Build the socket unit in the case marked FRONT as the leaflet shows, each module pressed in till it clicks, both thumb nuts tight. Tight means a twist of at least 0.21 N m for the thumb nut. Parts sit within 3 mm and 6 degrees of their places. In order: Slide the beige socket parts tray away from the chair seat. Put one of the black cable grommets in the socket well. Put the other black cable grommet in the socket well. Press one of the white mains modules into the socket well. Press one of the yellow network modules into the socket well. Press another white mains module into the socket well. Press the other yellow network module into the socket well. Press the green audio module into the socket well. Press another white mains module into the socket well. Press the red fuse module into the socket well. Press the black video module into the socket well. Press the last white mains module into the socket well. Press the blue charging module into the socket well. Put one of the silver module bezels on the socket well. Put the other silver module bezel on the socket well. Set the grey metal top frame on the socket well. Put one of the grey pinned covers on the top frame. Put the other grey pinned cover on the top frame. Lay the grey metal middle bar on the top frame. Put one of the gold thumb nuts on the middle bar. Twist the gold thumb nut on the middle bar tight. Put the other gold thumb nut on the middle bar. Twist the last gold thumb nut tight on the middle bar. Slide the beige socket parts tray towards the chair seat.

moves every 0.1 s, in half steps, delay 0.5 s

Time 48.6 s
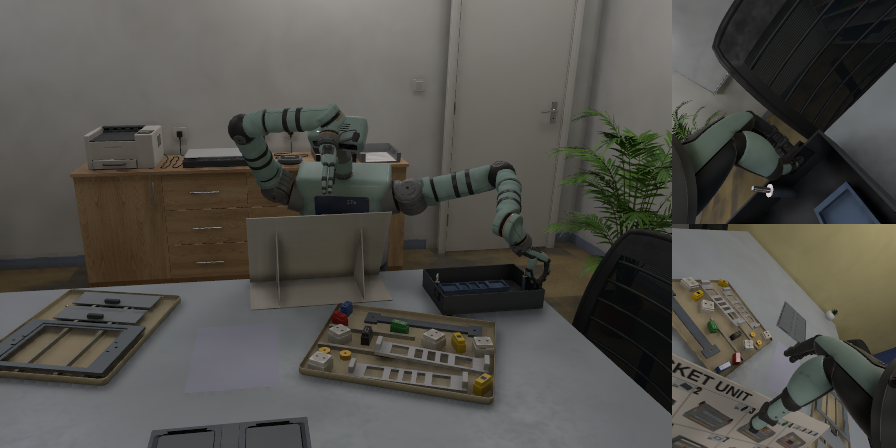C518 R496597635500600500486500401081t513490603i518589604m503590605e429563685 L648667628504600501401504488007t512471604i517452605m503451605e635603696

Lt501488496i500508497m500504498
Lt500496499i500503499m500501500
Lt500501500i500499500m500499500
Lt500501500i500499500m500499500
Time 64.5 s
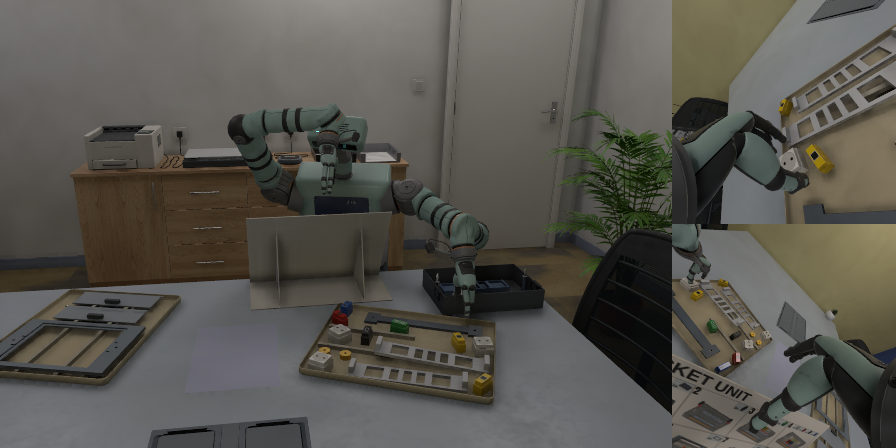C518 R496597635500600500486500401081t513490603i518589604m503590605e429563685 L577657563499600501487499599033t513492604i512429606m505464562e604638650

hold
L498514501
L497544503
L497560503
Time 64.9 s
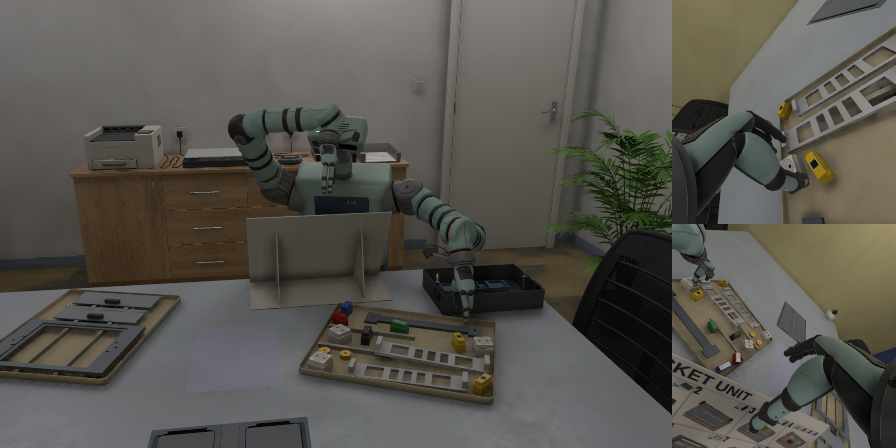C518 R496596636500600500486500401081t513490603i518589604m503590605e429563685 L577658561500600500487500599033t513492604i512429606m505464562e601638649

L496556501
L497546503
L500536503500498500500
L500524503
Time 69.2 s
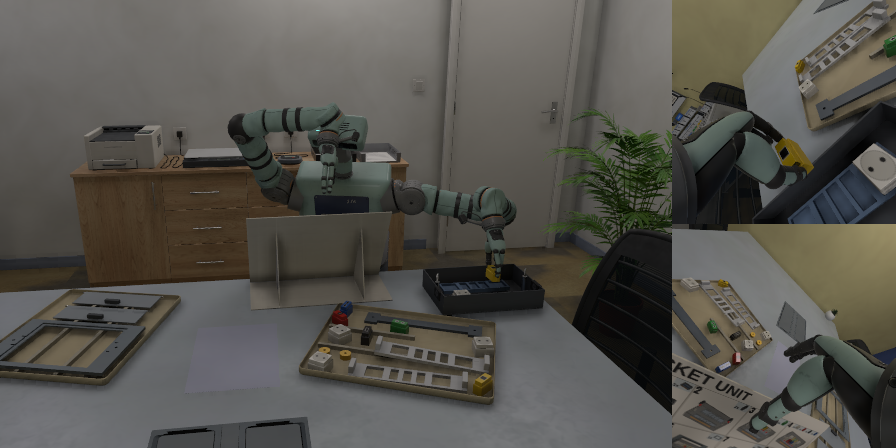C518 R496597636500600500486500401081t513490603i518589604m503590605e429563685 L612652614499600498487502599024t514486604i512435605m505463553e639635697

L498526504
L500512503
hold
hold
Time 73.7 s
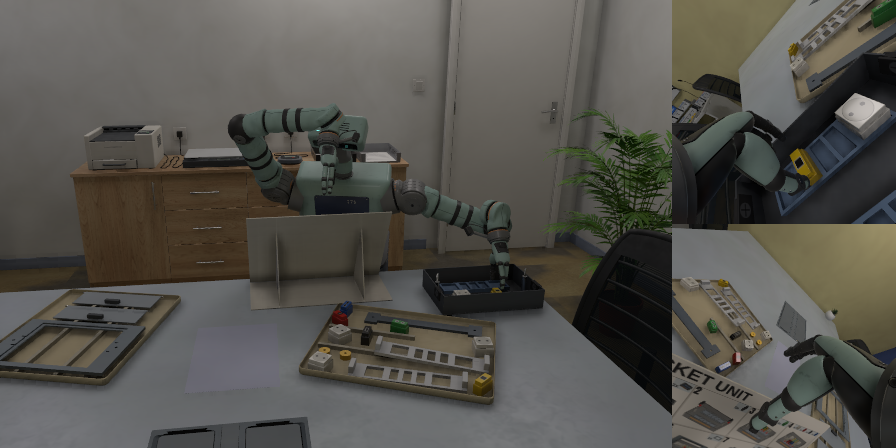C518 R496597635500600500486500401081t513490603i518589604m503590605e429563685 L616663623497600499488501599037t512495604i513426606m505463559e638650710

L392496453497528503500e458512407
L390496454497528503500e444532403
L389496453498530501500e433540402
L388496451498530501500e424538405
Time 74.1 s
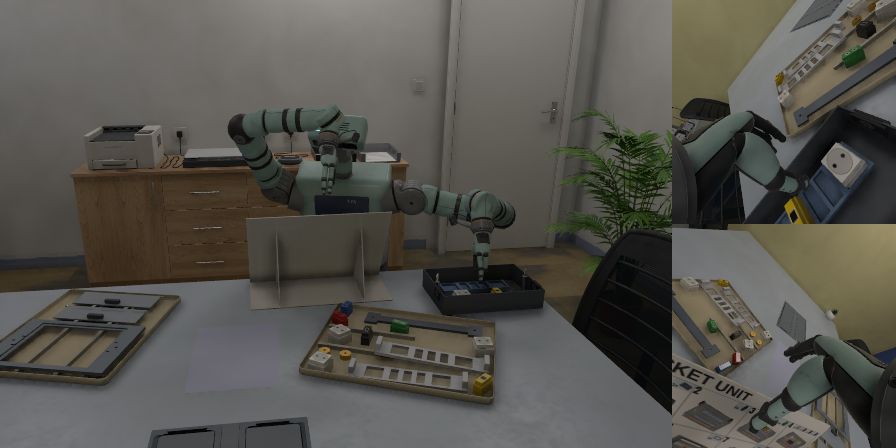C518 R496597635500600500486500401081t513490603i518589604m503590605e429563685 L598655614498600500505500600036t512494604i512428606m505463562e639636696

L388498451498528501500e418534413
L387498454497528500500e410530419
L387496454497528500500e405522429
L387496454498528501500e399516437
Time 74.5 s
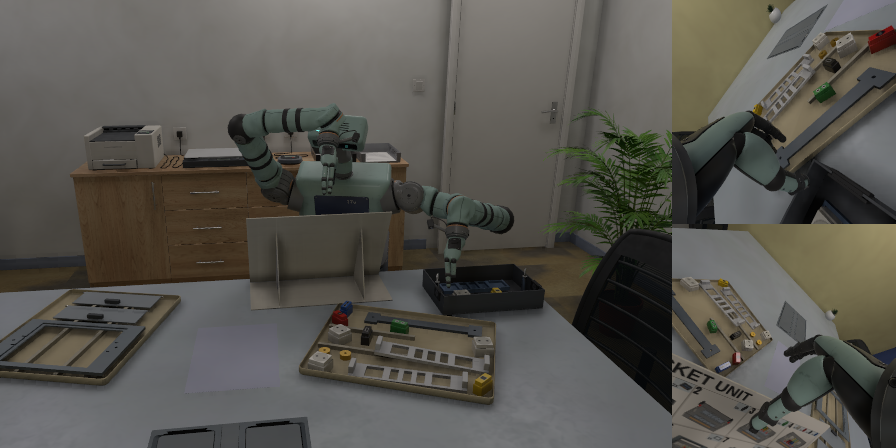C518 R496597635500600500486500401081t513490603i518589604m503590605e429563685 L575655604499600500524500597035t512493604i512428606m505463562e630636677

L387496454498528501500
L387498454497528500500
L386498453496528501500
L387498454496530501500
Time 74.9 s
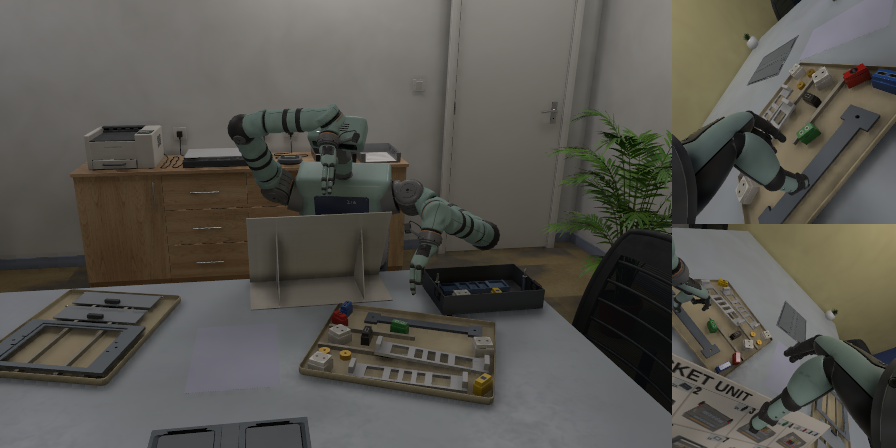C518 R496597635500600500486500401081t513490603i518589604m503590605e429563685 L551655593499600501544499590035t512493604i512428606m505463562e613642658

L391500456497528500500
L413510466497522500500
L439518478497514500500
L467514492
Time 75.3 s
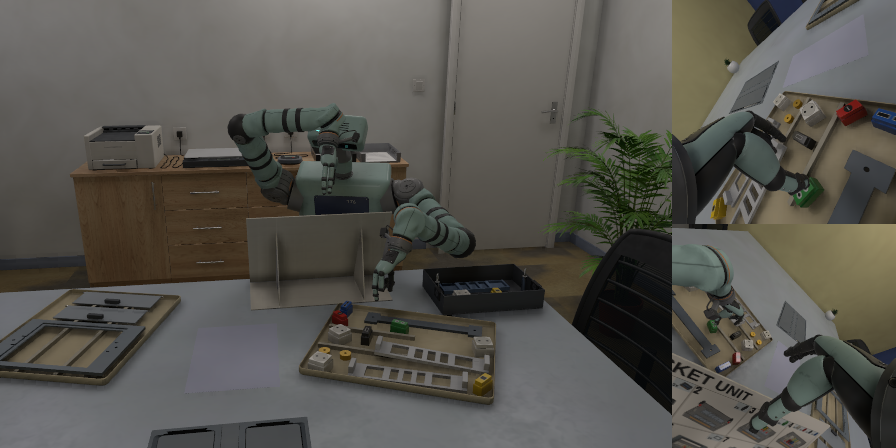C518 R496597635500600500486500401081t513490603i518589604m503590605e429563685 L528655582500600502562499579035t512493604i512428606m505463562e591642645

L488504502496502501500
hold
hold
hold
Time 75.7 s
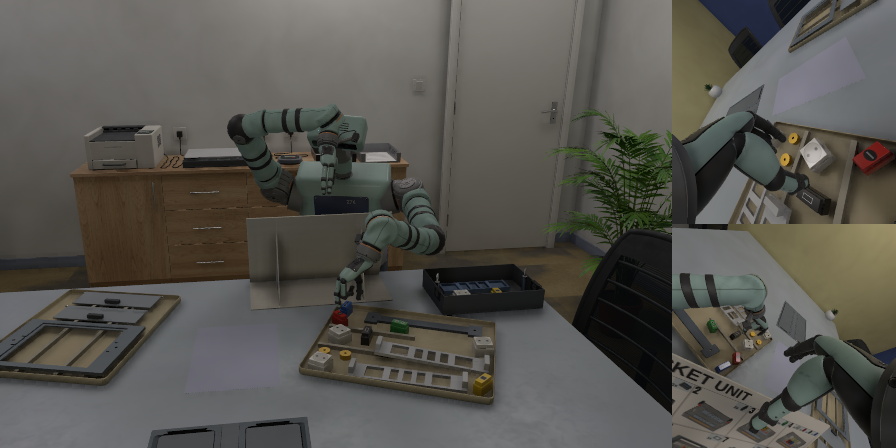C518 R496597635500600500486500401081t513490603i518589604m503590605e429563685 L506656572500600502576499565035t512493604i512428606m505463562e567637639

hold
hold
L501498502
hold
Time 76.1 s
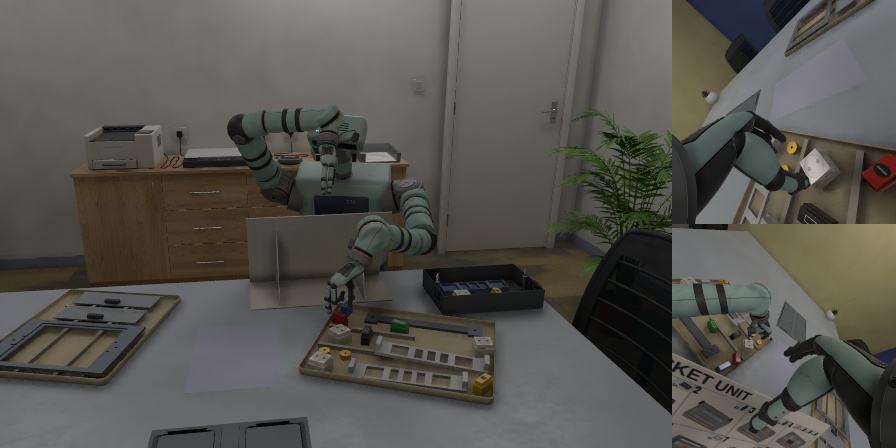C518 R496597635500600500486500401081t513490603i518589604m503590605e429563685 L502658571500600500578500563035t512493604i512428606m505463562e564637639

hold
hold
L500522503t500499500
L500546503t501489500i501510500m500500499
L500550503t500498500i500501500m499500500
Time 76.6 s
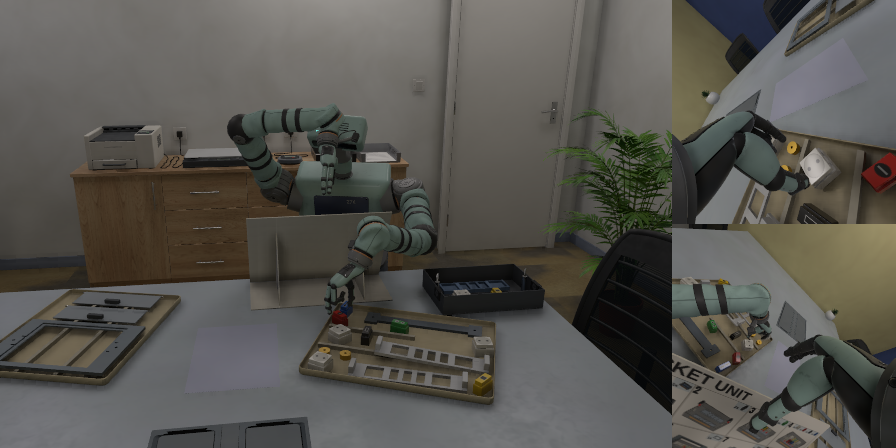C518 R496597635500600500486500401081t513490603i518589604m503590605e429563685 L502658571500600500578500563035t512493604i512428606m505463562e563637639

L500544503t501491500i501508500m500500499
L501538504t500503500i500497500m500500501
L501530504
L501516502
hold
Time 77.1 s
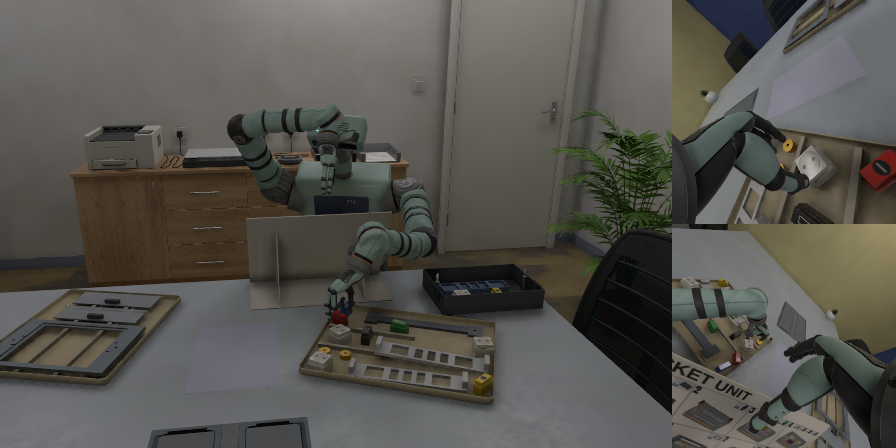C518 R496597636500600500486500401081t513490603i518589604m503590605e429563685 L502664571500600500578500563033t513492604i513429606m505463562e564640640

L500496503
hold
hold
hold
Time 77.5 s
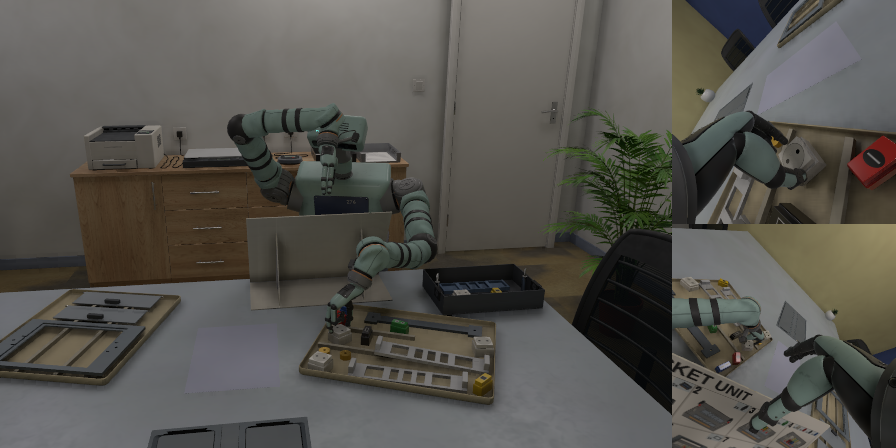C518 R496597635500600500486500401081t513490603i518589604m503590605e429563685 L502673571500600500578500563028t513488605i513432606m505463562e564645641

L501496504
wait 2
Lt500497500i500502500
Lt500494500i500504500
hold
Lt500495500i500505500
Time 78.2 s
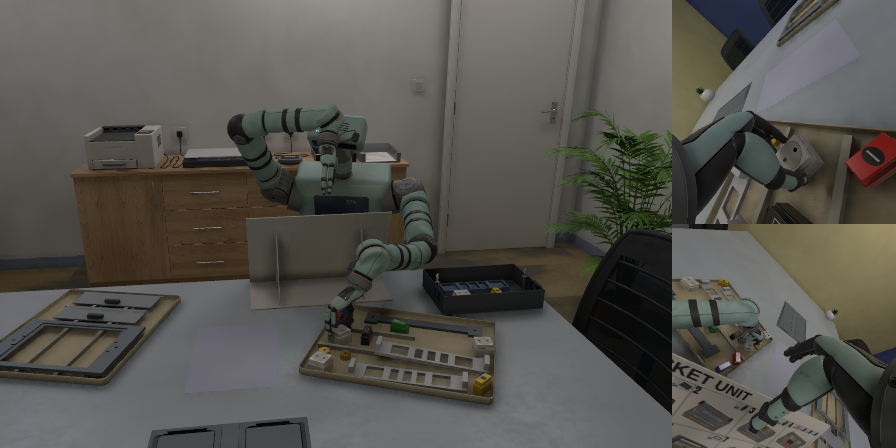C518 R496597635500600500486500401081t513490603i518589604m503590605e429563685 L502674571500600500578500563031t513490604i513431606m505463563e564646641

Lt500496500i500505500
Lt500501500i500506500
Lt500487498i501514497m500500498
Lt502472492i503528491m500500497
Lt504460483i505536483
L501492502i506535484m500500497
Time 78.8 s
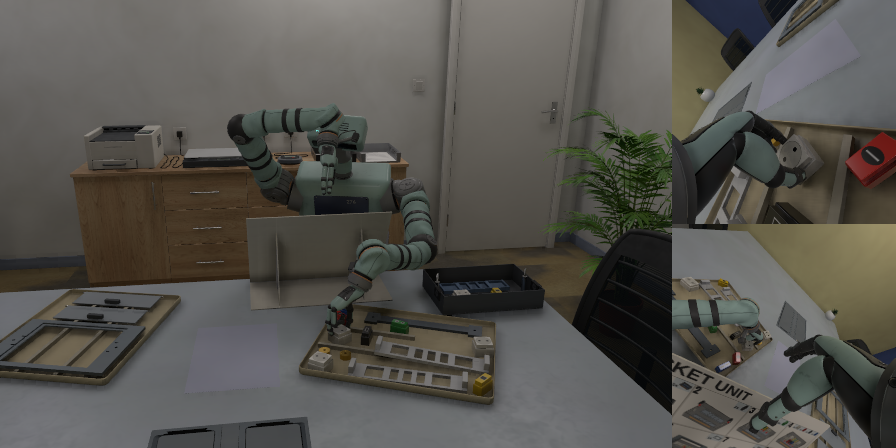C518 R496597635500600500486500401081t513490603i518589604m503590605e429563685 L502674571500600500578500563024t513485605i513435606m505463563e564646641

L501466502t505459482i507537483m500500497
L501434504t504460483
L506404508t504461483m500500497
L519392513500498500500
L552416527502488499500
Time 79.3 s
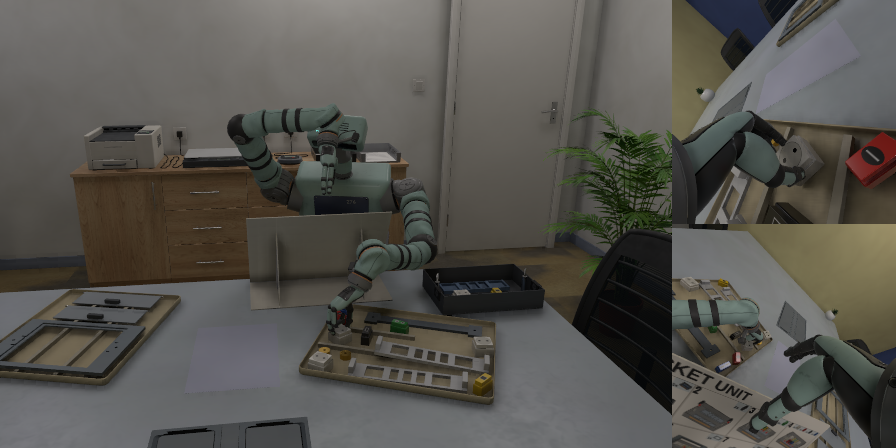C518 R496597635500600500486500401081t513490603i518589604m503590605e429563685 L502674570500600500578500563021t513484604i513438605m505463560e564646641

L588452541502478499500m500500498
L607478548500474500500
L612492551500474500500
L612498551503474500500m500499498
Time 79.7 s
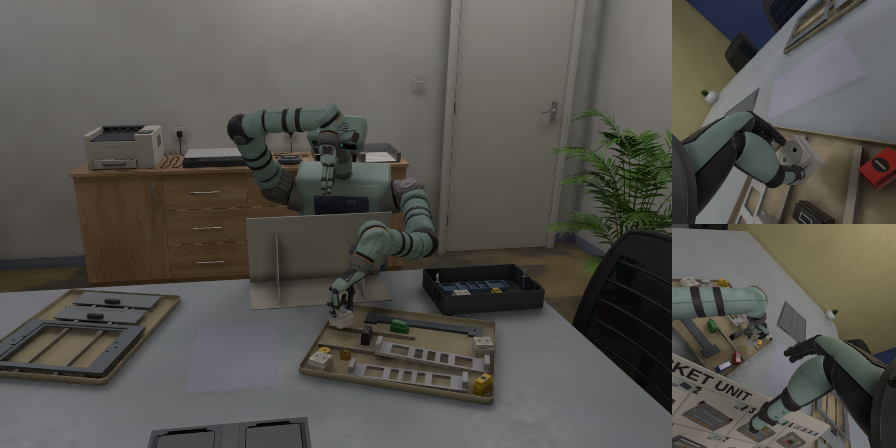C518 R496597635500600500486500401081t513490603i518589604m503590605e429563685 L503658571499600500578501563021t513484604i512438605m505463557e564640640

L612498551503474500500
L612498551503474497500
L612498551504474499500
L612498551503474500500
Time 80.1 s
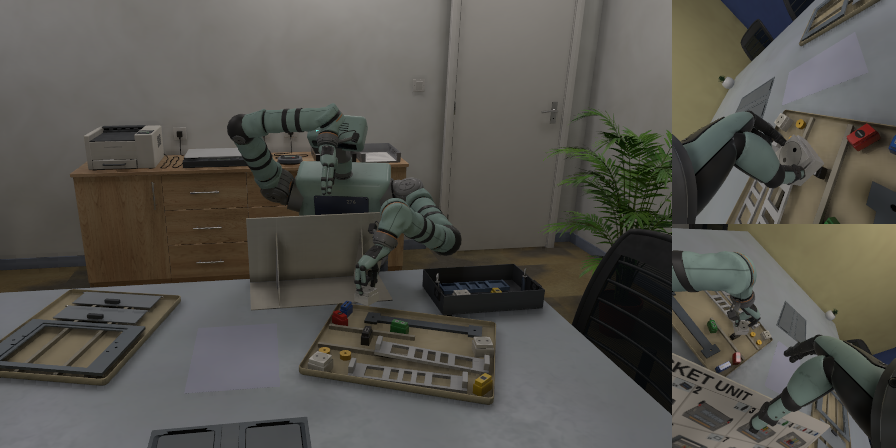C518 R496597635500600500486500401081t513490603i518589604m503590605e429563685 L522649579500600499566501575021t513484604i512438605m505463555e582639642

L612498551502474499500e582486575
L612498551502474499500e574482581
L611498550503474500500e570474588
L612498551503474500500e561468593
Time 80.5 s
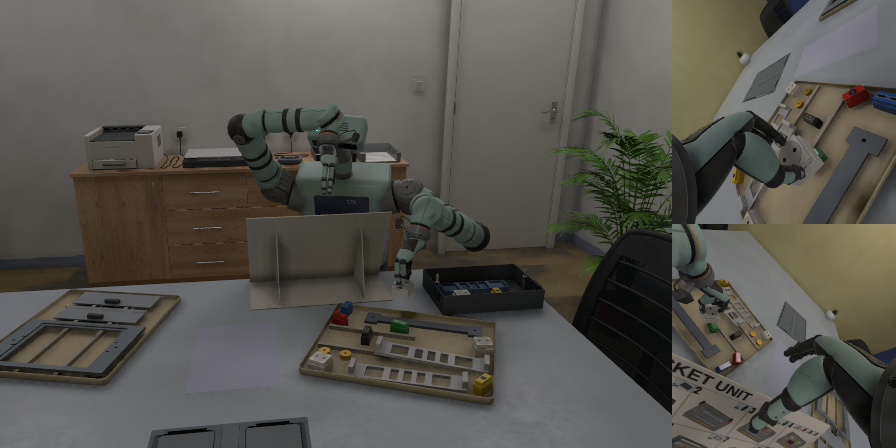C518 R496597635500600500486500401081t513490603i518589604m503590605e429563685 L547649590500600499550501586021t513484604i512438605m505462553e606640652

L612498551503474497500e552472595
L612498551503474497500e540490590
L611498550502474499500e528520579
L611498550502474499500e519538568
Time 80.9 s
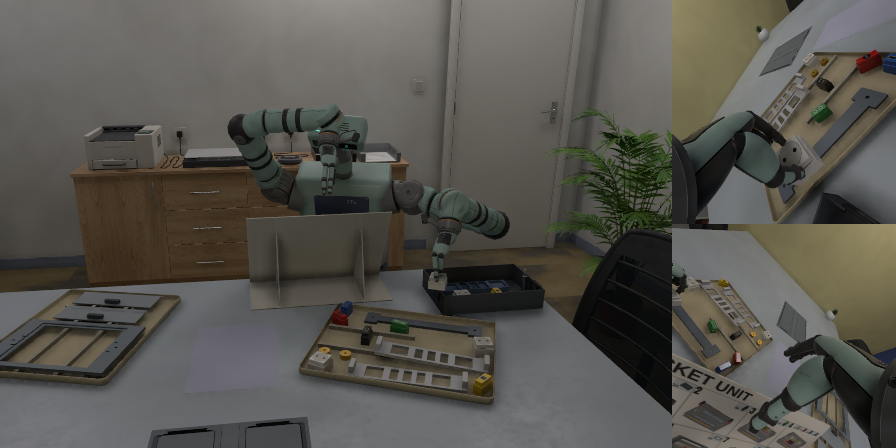C518 R496597635500600500486500401081t513490603i518589604m503590605e429563685 L572649600499600499533501595021t513484604i512438605m505462553e625636669

L612498551503472497500e512542561
L612500551503470497500
L605508549503472497500
L577540537502482496500
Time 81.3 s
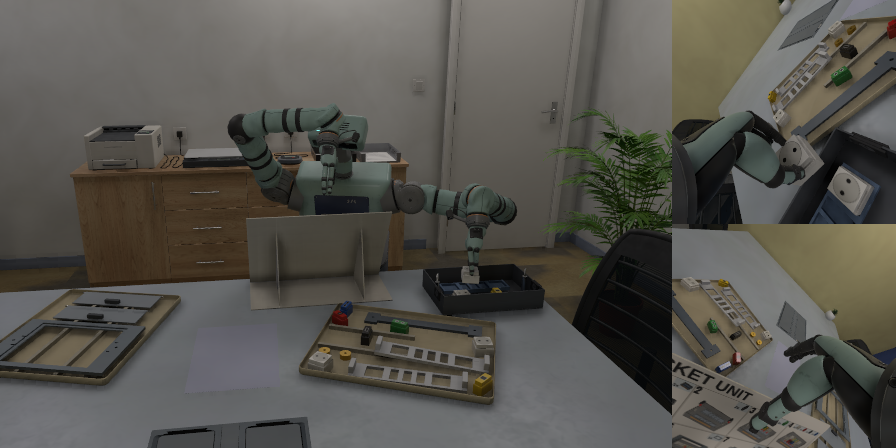C518 R496597636500600500486500401081t513490603i518589604m503590605e429563685 L597649611499600499514501599021t513484604i512438605m505462553e637632690

L545570522500490497500
L519568510e483558517
L504550505e485542505
L500534503
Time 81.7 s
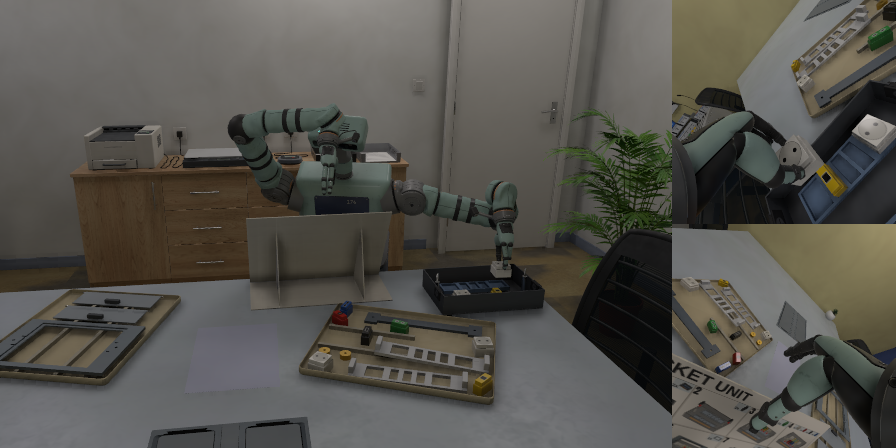C518 R496597635500600500486500401081t513490603i518589604m503590605e429563685 L621650621499600499493500600021t513484604i512438605m505462553e640641705

L498524504
L498510504
hold
hold
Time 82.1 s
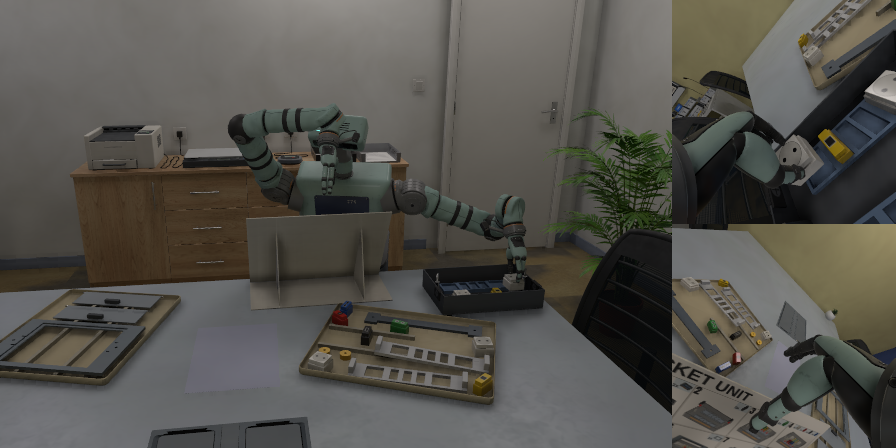C518 R496597635500600500486500401081t513490603i518589604m503590605e429563685 L630663625499600500487500599021t513484604i512438605m505462553e638653712

L498496501t503460483
hold
hold
hold
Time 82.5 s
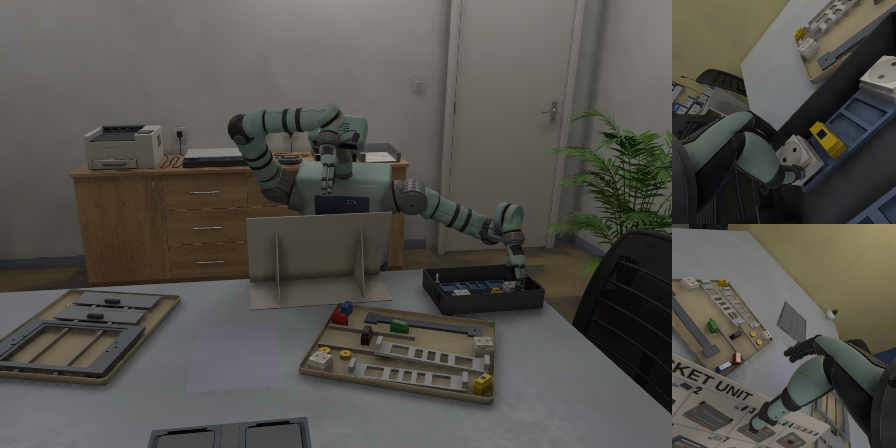C518 R496597635500600500486500401081t513490603i518589604m503590605e429563685 L630668625500600500487500599021t513484604i512438605m505462553e636657714

hold
hold
L496500501502500496500
L494502502505498493500
L494504502503498495500
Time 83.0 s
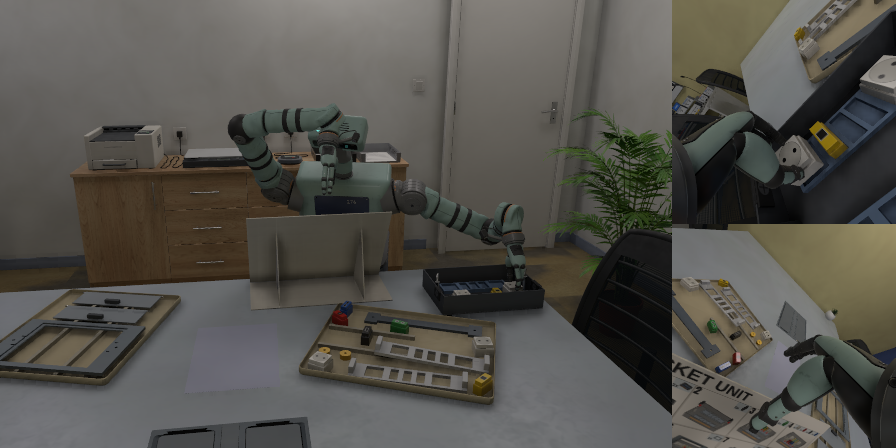C518 R496597635500600500486500401081t513490603i518589604m503590605e429563685 L630668625500600500487500599021t512484604i512438605m505462553e636657714

L496504501502500496500
L496502501500500497500
hold
L494496502
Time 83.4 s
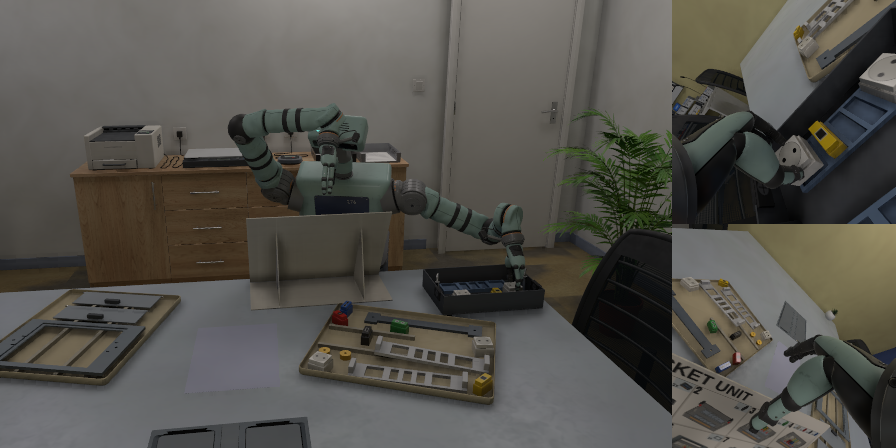C518 R496597635500600500486500401081t513490603i518589604m503590605e429563685 L630669625502600501486499599021t511484604i512438605m505462553e636657713

L496496501
L498498501498500504500
L503500503498500510500
L504502505499500511500
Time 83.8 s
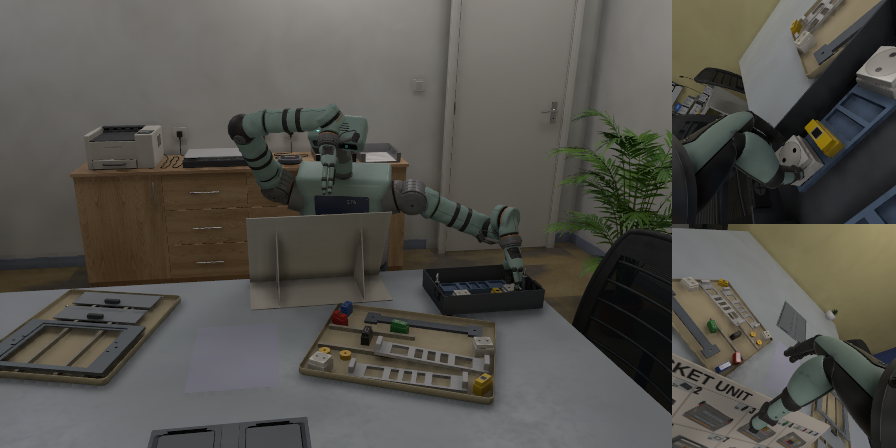C518 R496597635500600500486500401081t513490603i518589604m503590605e429563685 L629670625505600502486498599021t511484604i512438605m505462553e637657713

L504506505499500508500
L503510503500500506500
L500516503
L500522503
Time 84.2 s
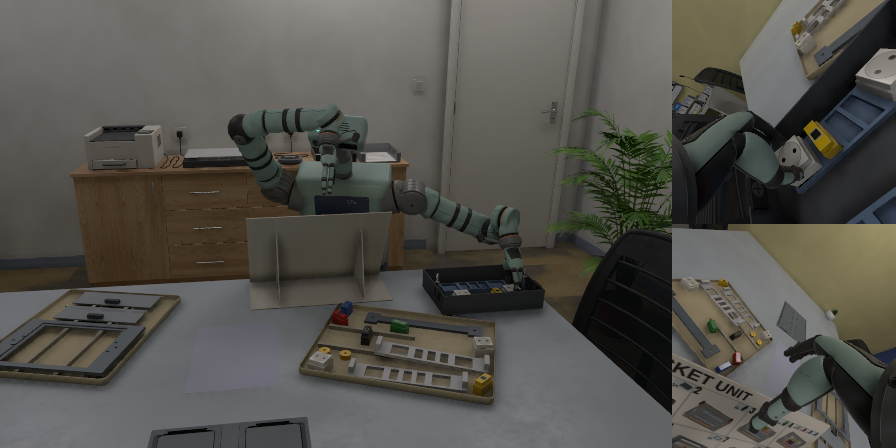C518 R496597635500600500486500401081t513490603i518589604m503590605e429563685 L629670625502600502485499599021t511484604i512438605m505462553e636657713

L500524503
hold
hold
L500504503
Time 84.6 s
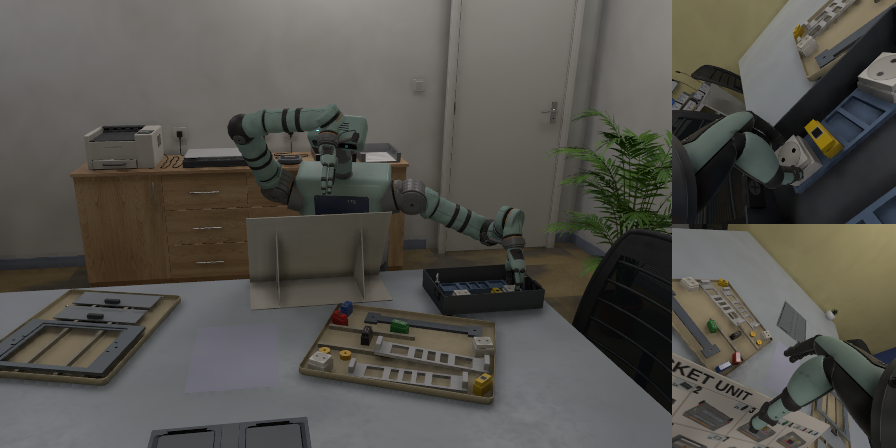C518 R496597636500600500486500401081t513490603i518589604m503590605e429563685 L629671625497600501486499599021t510483604i512438605m505462553e636659714

L500492503e500498494
L500490503
hold
hold
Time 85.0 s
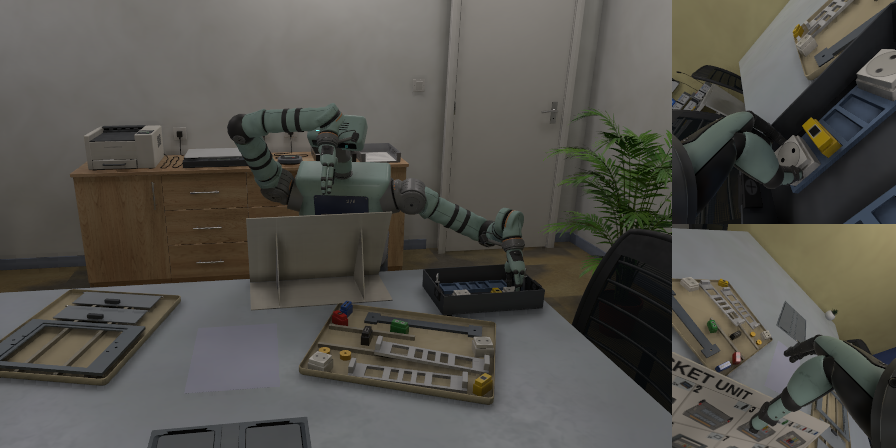C518 R496597636500600500486500401081t513490603i518589604m503590605e429563684 L629673625497600500486500599021t510483604i512438605m505462553e635660714

hold
Lt504469489i505530489
Lt501489498i501511498
Lt500501500i500499500
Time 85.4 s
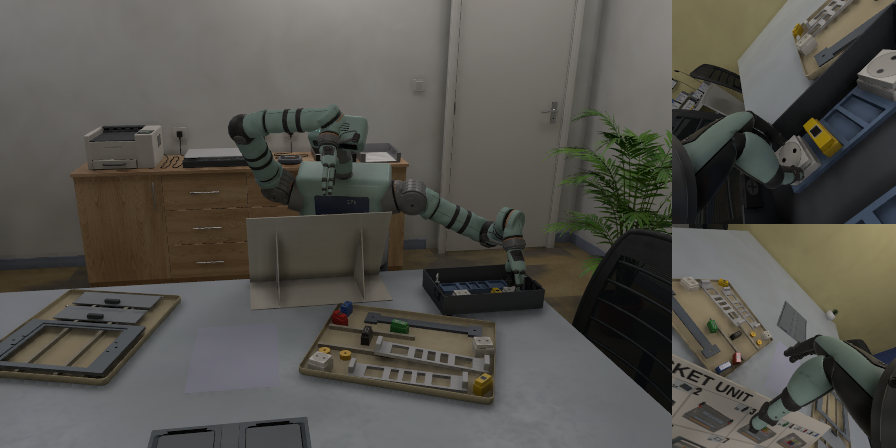C518 R496597635500600500486500401081t513490603i518589604m503590605e429563684 L630672625496600501486498599021t511484604i512438605m505462553e635660714

Lt500501500
L500492503t500502500i500499500
Lt500502500i500499500
Lt501506499i501495500m500500501
L498492501t501508500i501491500m500501505
L498466501t502505500i501492500m500502506
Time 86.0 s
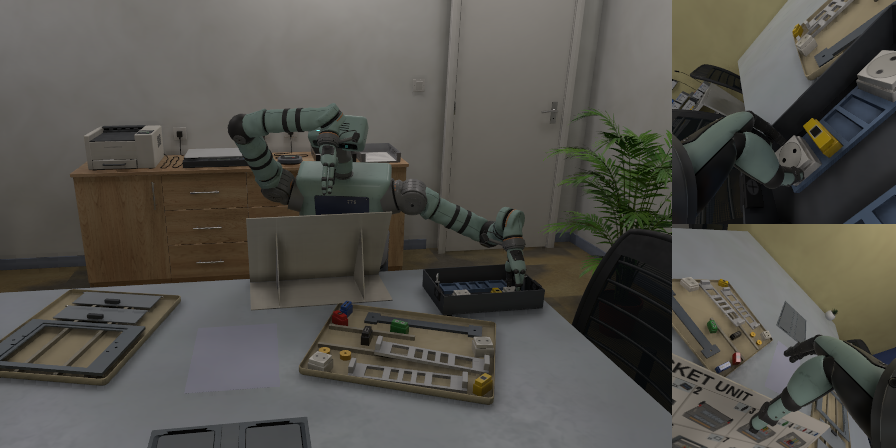C518 R496597635500600500486500401081t513490603i518589604m503590605e429563685 L629672625496600501486498599024t511485605i512436605m505462553e635660714

L497434503t501502500i500498500m500501506
L488404505500502500500t501499500i500503500m500500505
L478386505499504498500e520424475
L461384507499508498500
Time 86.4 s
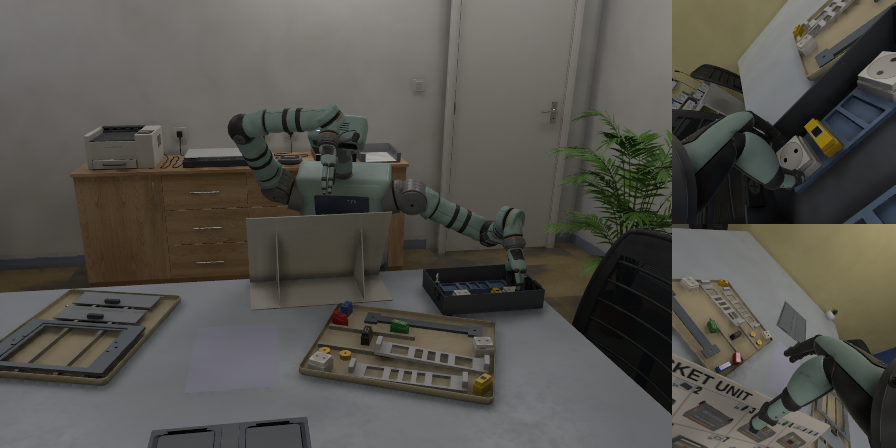C518 R496597635500600500486500401081t513490603i518589604m503590605e429563685 L630671625496600501486498599029t511489604i512433605m505462553e635659714

L445388510500514500500m500500501
L437390512500516500500m500500501
L435392511499516498500
L434394512499516498500
